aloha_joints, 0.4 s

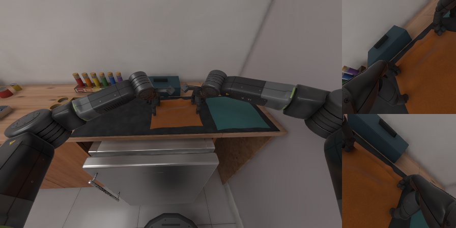R joints 106 34 -100 89 -114 63 -121, 625 -135 20, 0 0 -100, 100 7 0, 63, tips 15 8 124, 24 86 125, 7 86 126, -10 40 66, -21 39 60. L joints 90 27 -76 91 52 -80 57, 608 79 22, 1 1 -100, -100 8 -1, 63, tips 15 -8 124, 24 -85 125, 6 -86 125, -10 -40 66, -22 -39 60. Torso joints 206. Base. Head 0 36. Camera 147 0 414, 73 0 -68, 0 -100 0
[1.573, 0.476, -1.326, 1.586, 0.908, -1.399, 0.995, 0.65, 0.015, -0.008, 0.124, 0.024, -0.085, 0.125, 0.006, -0.086, 0.125, -0.010, -0.040, 0.066, -0.022, -0.039, 0.060, 1.857, 0.594, -1.744, 1.557, -1.988, 1.101, -2.114, 0.66, 0.015, 0.008, 0.124, 0.024, 0.086, 0.125, 0.007, 0.086, 0.126, -0.010, 0.040, 0.066, -0.021, 0.039, 0.060, 0.206, 0.000, 0.000, 0.000, -0.001, 0.620]

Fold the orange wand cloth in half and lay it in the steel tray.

[1.563, 0.482, -1.331, 1.597, 0.887, -1.388, 1.005, 0.65, 0.015, -0.008, 0.124, 0.024, -0.085, 0.125, 0.006, -0.086, 0.125, -0.010, -0.040, 0.066, -0.021, -0.039, 0.060, 1.852, 0.599, -1.748, 1.567, -2.007, 1.092, -2.100, 0.67, 0.015, 0.008, 0.124, 0.024, 0.086, 0.125, 0.007, 0.088, 0.126, -0.010, 0.040, 0.066, -0.021, 0.039, 0.060, 0.206, 0.000, 0.000, 0.000, 0.001, 0.620]
